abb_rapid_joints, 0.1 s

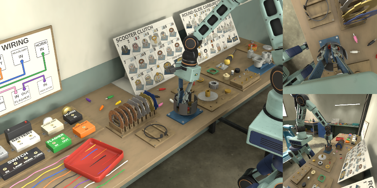R joints 32 29 37 122 -14 32 -66, 443 52 895, 4 18 -98, 98 -19 1, 12. Torso joints 354. Base. Camera -227 1211 1778, 52 -67 -53, -80 -60 -2
MoveAbsJ [31.6,29.4,37.4,122.0,-13.7,32.0,-66.2], vmax, fine, tool0;
g_MoveTo 12.0;
Set_torso [354.4];
Set_base [0.0,0.0,0.0];

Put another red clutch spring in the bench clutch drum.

MoveAbsJ [31.0,30.2,36.7,122.1,-14.3,31.1,-65.8], vmax, fine, tool0;
g_MoveTo 9.3;
Set_base [-0.1,-0.1,0.0];
